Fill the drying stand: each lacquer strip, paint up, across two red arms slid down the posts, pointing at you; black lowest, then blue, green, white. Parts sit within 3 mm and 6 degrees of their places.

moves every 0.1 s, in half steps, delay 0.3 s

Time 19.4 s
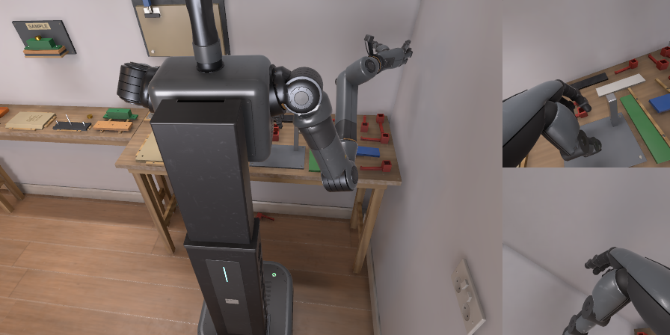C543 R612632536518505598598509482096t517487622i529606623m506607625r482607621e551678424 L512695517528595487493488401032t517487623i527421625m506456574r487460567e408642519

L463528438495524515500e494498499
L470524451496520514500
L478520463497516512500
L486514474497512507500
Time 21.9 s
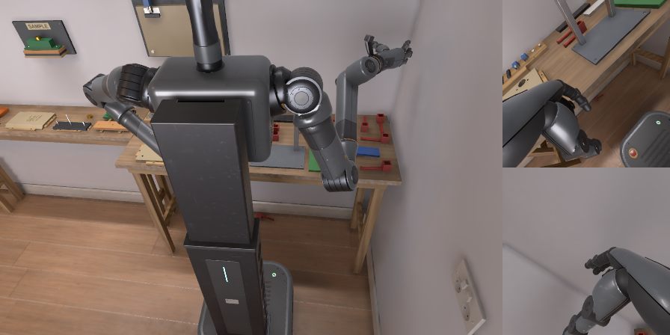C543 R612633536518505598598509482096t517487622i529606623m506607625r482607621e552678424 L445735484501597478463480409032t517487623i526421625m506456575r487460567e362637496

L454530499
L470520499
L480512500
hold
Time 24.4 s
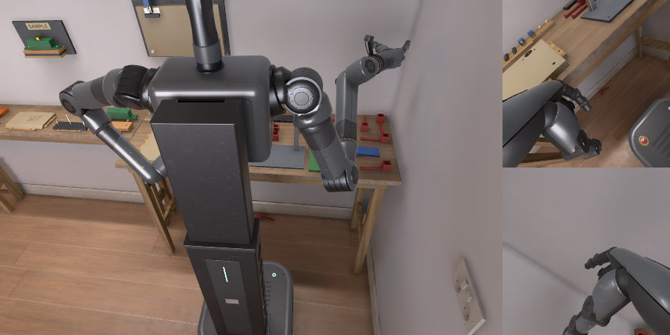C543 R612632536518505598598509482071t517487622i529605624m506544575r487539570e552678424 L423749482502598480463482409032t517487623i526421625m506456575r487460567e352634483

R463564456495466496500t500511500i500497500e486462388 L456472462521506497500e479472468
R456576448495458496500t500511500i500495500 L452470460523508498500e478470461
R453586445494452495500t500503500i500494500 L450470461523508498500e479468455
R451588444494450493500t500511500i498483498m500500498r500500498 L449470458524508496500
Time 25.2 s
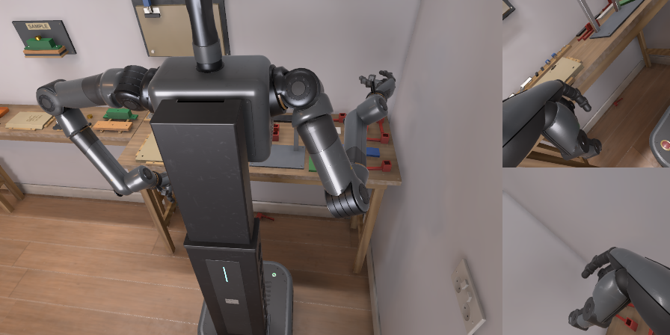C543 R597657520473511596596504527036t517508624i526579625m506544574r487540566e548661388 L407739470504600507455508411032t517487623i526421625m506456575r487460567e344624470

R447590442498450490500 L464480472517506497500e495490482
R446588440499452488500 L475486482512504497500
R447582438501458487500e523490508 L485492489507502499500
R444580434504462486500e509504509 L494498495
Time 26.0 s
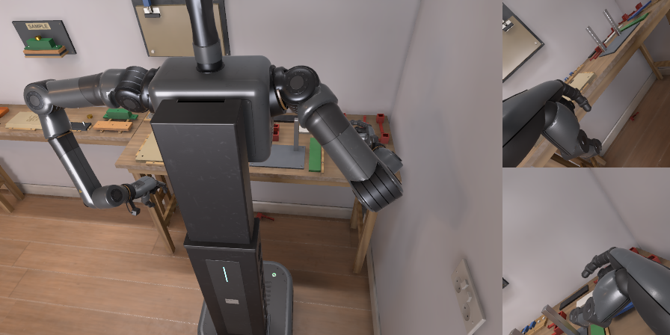C543 R572694493422522559559492580037t517510624i527583625m506544575r487540567e560643379 L394730460511595528449530419032t517487623i526421625m506456575r487460567e342619462

R443556414520482485500
R446550417522486486500
R453542425521490488500
R463532438518494491500
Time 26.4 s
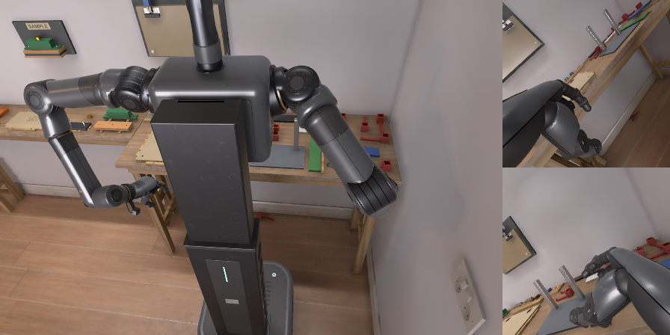C543 R558710473415527545539474588037t517510624i527583625m506544575r487540567e554646378 L394730460511595528449530419032t517487623i526421625m506456575r487460567e342619462

R471524453514496493500
R479516468510496498500
R487510481505496498500
hold
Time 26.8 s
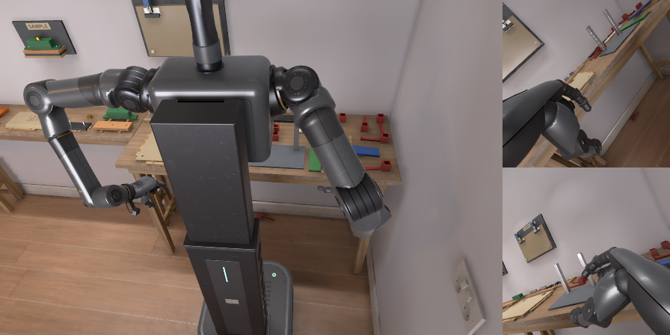C543 R549718459415527544532460586037t517510624i527583625m506544575r487540567e549649377 L394730460511595528449530419032t517487623i526421625m506456575r487460567e342619462

hold
hold
hold
hold
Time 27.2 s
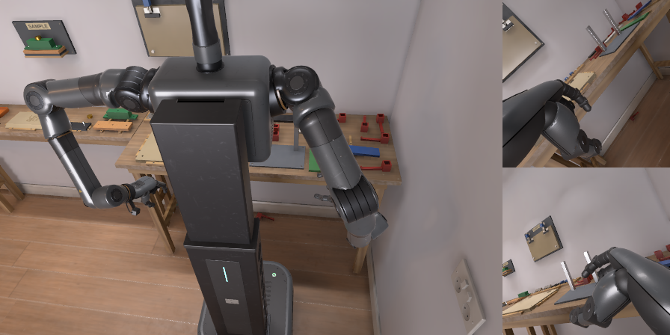C543 R546720454414527544529455584037t517510624i527583625m506544575r487540567e548650377 L394730460511595528449530419032t517487623i526421625m506456575r487460567e342619462

L498500499
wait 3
R500502500
R500506500e494510499 L500506500e500506500
R500514500e494516499 L500512500e500514500
R500520500e498522499 L500520500e500520500
R500526500e500526500 L500526500e500526500
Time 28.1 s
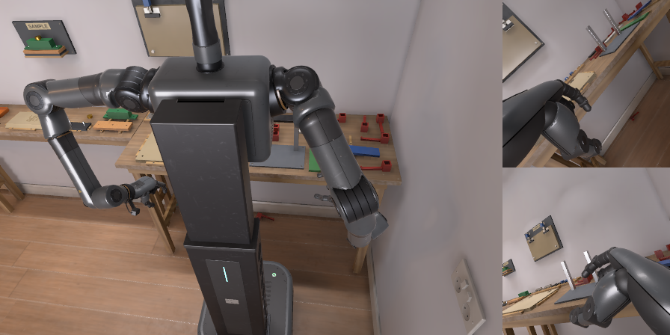C543 R546720454414527544529455584037t517510624i527583625m506544575r487540567e548650378 L393730460511595528449530419032t517487623i526421625m506456575r487460567e342619462

R500532500e500532500 L500532500e500532500
R500538500e500538500 L500538500e500538500
R500544500e499544502 L500544500e500544500
R500550500e500548504 L500548500e500548500
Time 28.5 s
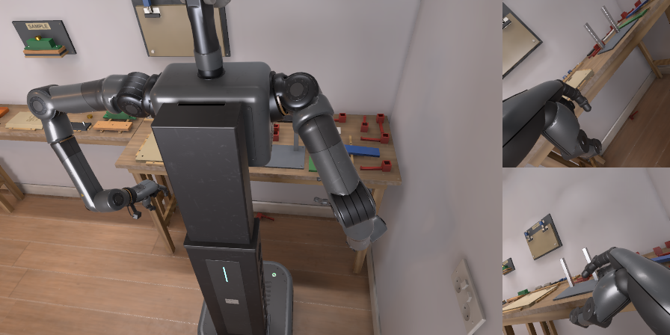C543 R546725454414527544529455584037t517510624i527583625m506544575r487540567e547655378 L393735460511595528449530419032t517487623i526421625m506456575r487460567e342623462

R500550500e502548505 L500550500e500550500
R500544500e501544503 L502546501e500546500
R500540500e500540500 L502540501e500540500
R500540500e500540500 L501538498e500540500
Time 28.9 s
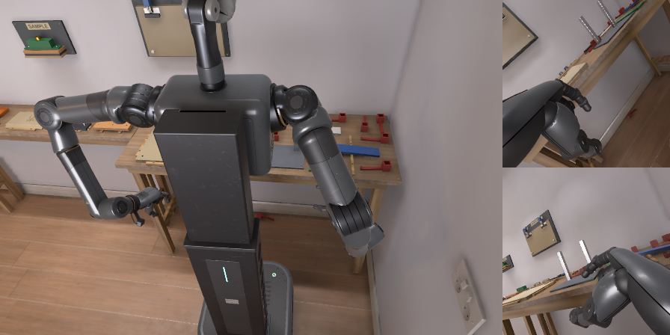C543 R546736454414527544529455584037t517510624i527583625m506544575r487540567e547664378 L393746460510595528449530419032t517487623i526421625m506456575r487460567e342633462

R500540500e500540500 L501538498e500540500
R500538500e501538498 L500538500e500538500
R500538500e501540498 L500540500e500540500
R500542500e500542500 L500542500e500542500
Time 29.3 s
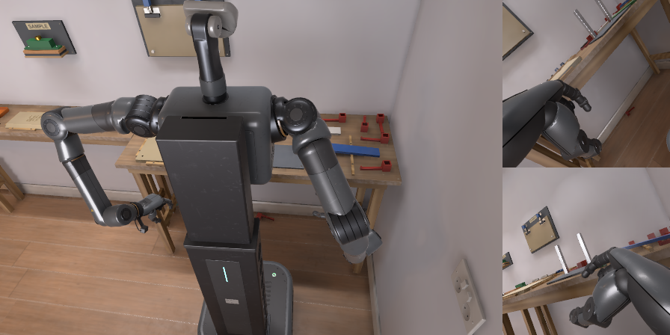C543 R546745454414527544529455584037t517510624i527583625m506544575r487540567e547674379 L393755460510595528449530419032t517487623i526421625m506456575r487460567e342643462

R502540501e500540500 L500540500e500540500
R500542500e500542500 L500542500e500542500
R500540500e500540500 L500540500e500540500
R500540500e500540500 L500540500e500540500
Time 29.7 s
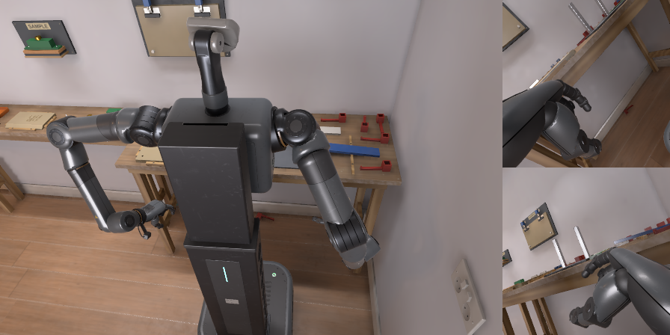C543 R546754454414527544529455584037t517510624i527583625m506544575r487540567e547682378 L393764460511595528449530419032t517487623i526421625m506456575r487460567e342652463

R500538500e500540500 L500538500e500538500
R500540500e500540500 L500538500e500538500
R500540500e500540500 L500538500e500538500
R500538500e500538500 L500538500e500538500
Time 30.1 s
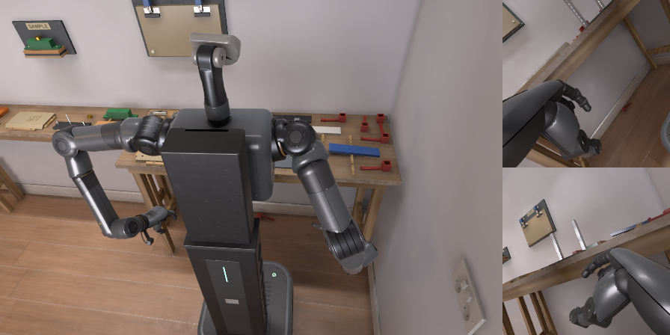C543 R546764454414527544529455584037t517510624i527583625m506544575r487540567e547693379 L393774460511595528449530419032t517487623i526421625m506456575r487460567e342663463

R500538500e500538500 L500540500e500540500
R500540500e500540500 L500540500e500540500
R500538500e501538498 L500538500e500538500
R500542500e500540500 L500542500e500542500
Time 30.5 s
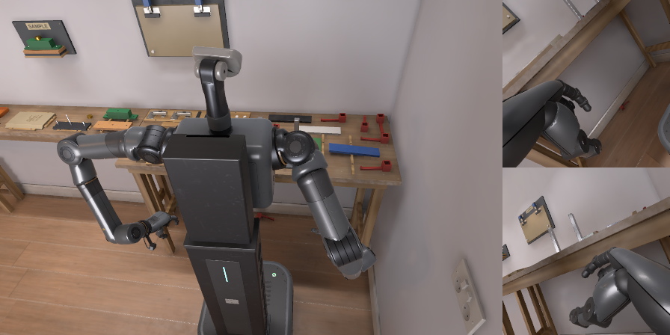C543 R546771454414527544529455584037t517510624i527583625m506544575r487540567e547700379 L393781460511595528449530419032t517487623i526421625m506456575r487460567e342669463

R501542498e500542500 L500542500e500542500
R500542500e500542500 L500542500e500542500
R500540500e501540498 L500540500e500540500
R500540500e500540500 L500540500e500540500
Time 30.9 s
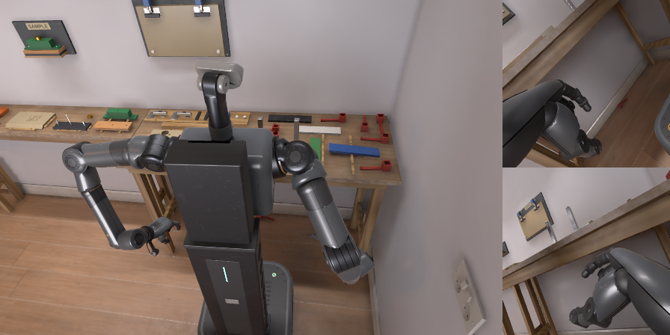C543 R546781454414527544529455584037t517510624i527583625m506544575r487540567e547711379 L393791460511595528449530419032t517487623i526421625m506456575r487460567e342680463

R500538500e498538499 L500536500e500536500
R500538500e500540500 L500538500e500538500
R500538500e500540500 L500540500e500540500
R500538500e500538500 L500540500e500540500
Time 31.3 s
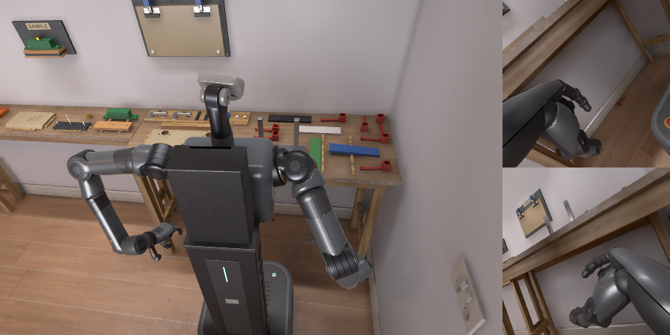C543 R546789454414527544529455584037t517510624i527583625m506544575r487540567e547718378 L393799460511595528449530419032t517487623i526421625m506456575r487460567e342687463

R500538500e500538500 L500538500e500538500
R500538500e500540500 L500538500e500538500
R500538500e500540500 L500538500e500538500
R500540500e502540501 L500540500e500540500
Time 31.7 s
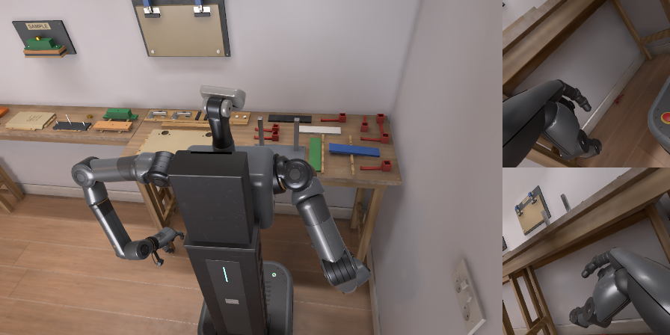C543 R546798454414527544529455584037t517510624i527583625m506544575r487540567e547726378 L393807460511595528449530419032t517487623i526421625m506456575r487460567e342695463

R500540500e502540501 L500538500e500538500
R502538501e500538500 L500538500e500538500
R500536500e500538500 L500536500e500536500
R500532500e499534497 L500534500e498534499
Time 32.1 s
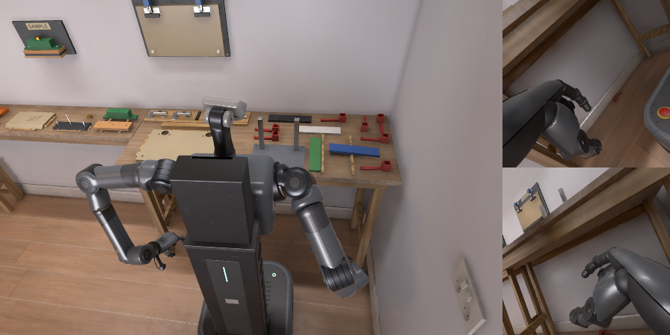C543 R546806454414527544529455584037t517510624i527583625m506544575r487540567e547735378 L393816460511595528449530419032t517487623i526421625m506456575r487460567e342704463

R500528500e499530493 L500528500e499528497
R500520500e501524494 L500520500e498520499
R500514500e501516498 L500512500
L500506500
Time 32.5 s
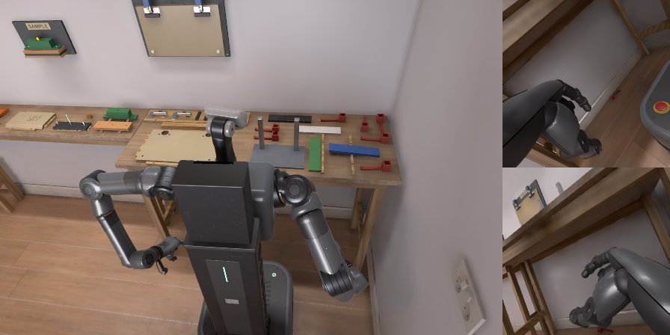C543 R546814454414527544529455584037t517510624i527583625m506544575r487540567e547743378 L393824460511595528449530419032t517487623i526421625m506456575r487460567e342712462

hold
hold
R500502500
hold
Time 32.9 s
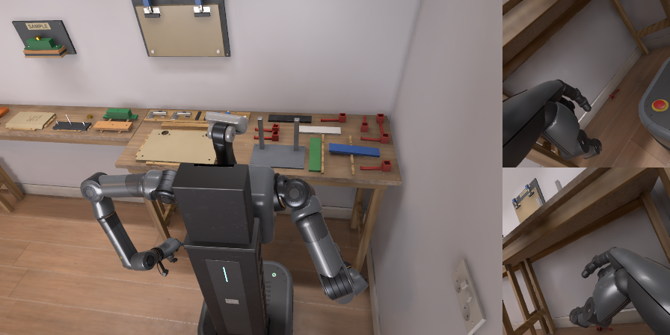C543 R546816454414527544529455584037t517510624i527583625m506544575r487540567e547746377 L393826460511595528449530419032t517487623i526421625m506456575r487460567e342715462

hold
R500504500 L500504500
R500508500e500508500 L500508500e500508500
R500514500e500516500 L500514500e500514500
R500522500e500522500 L500522500e500520500
R500528500e500528500 L500528500e500528500
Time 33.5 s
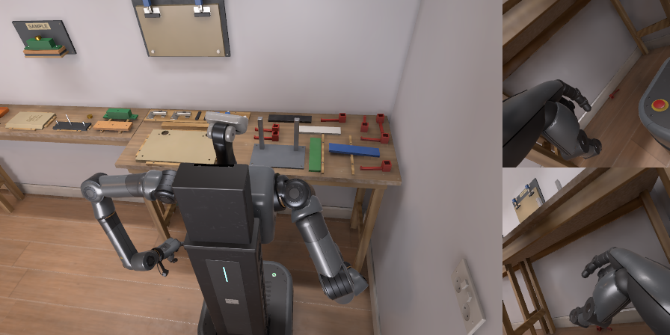C543 R546817454414527544529455584037t517510624i527583625m506544575r487540567e547746378 L393826460511595528449530419032t517487623i526421625m506456575r487460567e342715462

R500534500e500536500 L500534500e500534500
R500540500e500540500 L500540500e500540500
R500546500e501544503 L500546500e500546500
R500550500e502548505 L500550500e502550501
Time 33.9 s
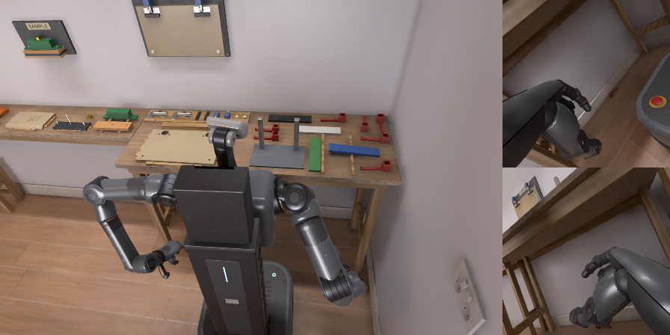C543 R546823454414527544529455584037t517510624i527583625m506544575r487540567e547753378 L393833460511595528449530419032t517487623i526421625m506456575r487460567e342722462

R500548500e500546504 L500548500e502548501
R500542500e499542502 L500542500e500542500
R500538500e500538500 L500538500e500538500
R500538500e500538500 L500538500e500538500
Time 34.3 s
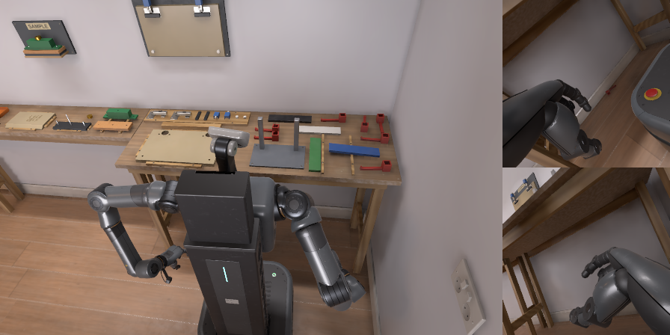C543 R546832454414527544529455584037t517510624i527583625m506544575r487540567e547760378 L393842460510595528449530419032t517487623i526421625m506456575r487460567e342730462

R500538500e501538498 L500536500e500538500
R500538500e501538498 L500538500e500538500
R500540500e500540500 L500542500e500542500
R500540500e500540500 L500540500e500540500
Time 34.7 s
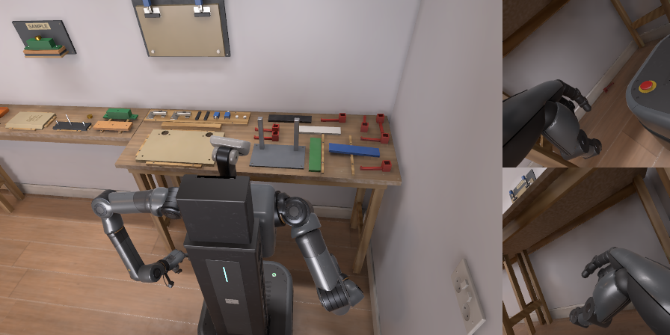C543 R546841454414527544529455584037t517510624i527583625m506544575r487540567e547769379 L393851460511595528449530419032t517487623i526421625m506456575r487460567e342739463

R500542500e500542500 L500540500e500540500
R500540500e500540500 L500540500e500540500
R500538500e500540500 L500540500e500540500
R500538500e500538500 L500538500e500538500
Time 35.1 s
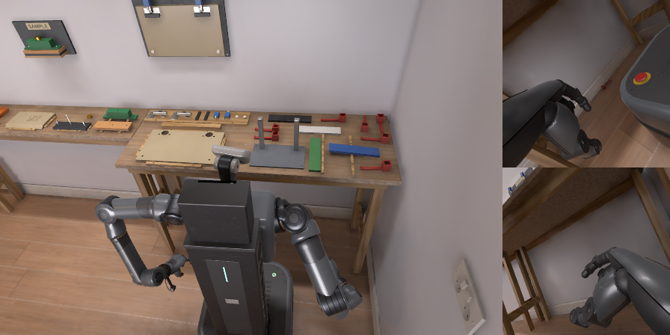C543 R546850454414527544529455584037t517510624i527583625m506544575r487540567e547778379 L393859460511595528449530419032t517487623i526421625m506456575r487460567e342747463

R500538500e500540500 L500538500e500538500
R500540500e500540500 L500538500e500540500
R500540500e500540500 L500540500e500540500
R500538500e500538500 L500538500e500538500
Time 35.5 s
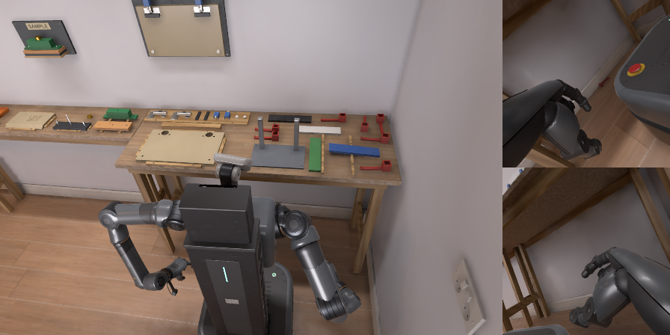C543 R546858454414527544529455584037t517510624i527583625m506544575r487540567e547787378 L393868460511595528449530419032t517487623i526421625m506456575r487460567e342756463

R500538500e500538500 L500538500e500538500
R500538500e500540500 L500538500e500540500
R500540500e500540500 L500540500e500540500
R500540500e500540500 L500540500e501540498
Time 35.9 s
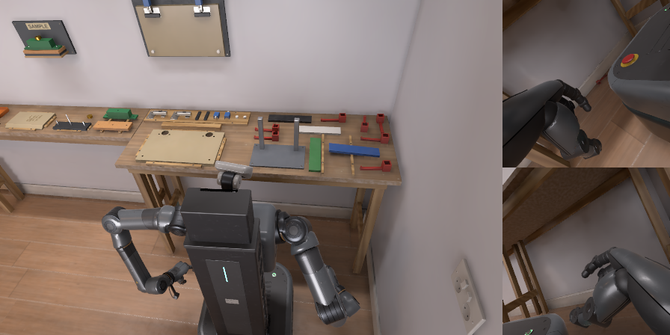C543 R546867454414527544529455584037t517510624i527583625m506544575r487540567e547795379 L393877460511595528449530419032t517487623i526421625m506456575r487460567e342765463

R500538500e500538500 L500538500e501538498
R500538500e500538500 L500538500e500538500
R500538500e501538498 L500538500e500538500
R500540500e501540498 L500540500e500540500
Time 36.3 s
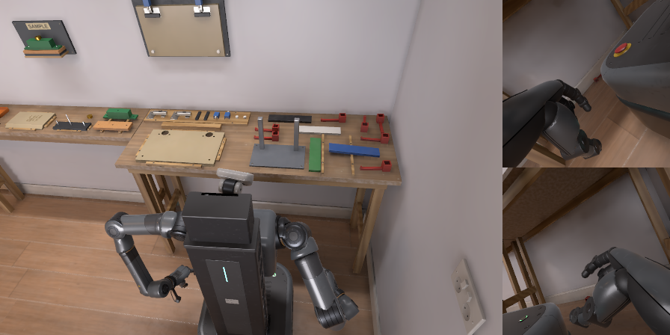C543 R546875454414527544529455584037t517510624i527583625m506544575r487540567e547804379 L393885460511595528449530419032t517487623i526421625m506456575r487460567e342773462

R500542500e500542500 L500542500e500542500
R502542501e500542500 L500542500e500542500
R500544500e499544502 L500544500e500544500
R500542500e500542500 L501542498e500542500
